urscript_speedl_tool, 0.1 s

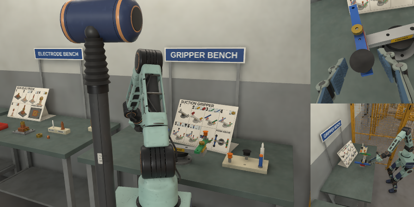R -42 541 1436, 31 69 66, 91 -1 -42, 64. Base. Camera 1581, -1 25 97, 100 3 0

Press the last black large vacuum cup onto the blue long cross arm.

speedl(in_tool([0.022, 0.004, -0.129, 0.00, 0.00, 0.00]), a=5)
rq_move(129)
set_base([0.000, 0.000, 0.00])
